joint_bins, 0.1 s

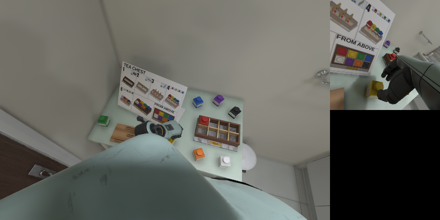R joints -82 -4 116 -39 -101 68, 255 361 100, 4 0 -100, 100 5 4, 39, tips 20 27 149, 31 85 150, 8 85 150, -13 48 79. Torso joints 786. Base. Head 62 57. Camera 64 62 893, 26 48 -84, 88 -47 0

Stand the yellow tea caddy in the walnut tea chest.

128 127 125 129 131 130 86 128 128 128 128 128 128 128 128 128 128 128 128 128 128 128 128 128 128
